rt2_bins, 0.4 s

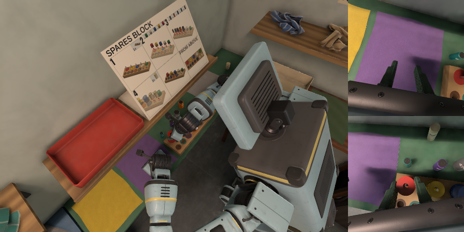R 543 129 88, 46 13 -88, 27 -96 0, 37. L 547 306 83, 50 -5 -86, -8 -100 1, 38. Base. Camera 235 456 969, 35 -41 -84, -82 -57 -6

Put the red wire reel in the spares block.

0 128 128 120 128 128 128 196 128 128 128 128 128 128 167 128 128 128
